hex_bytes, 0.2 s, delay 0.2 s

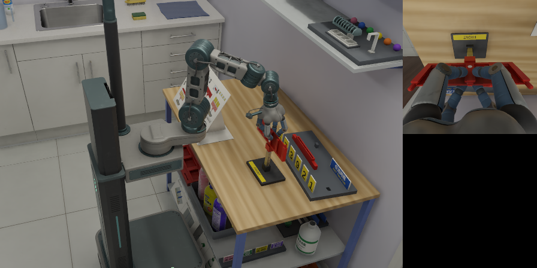R 342 1053 1399, 18 98 6, 44 -13 89, 19, tips 0 -20 157, 21 0 157, 0 18 156, -19 0 156. Base. Camera 2093, 2 61 79, 100 -4 0

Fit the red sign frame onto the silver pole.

80B7F485D800800800F98800800800800800800800800800800800800800800800
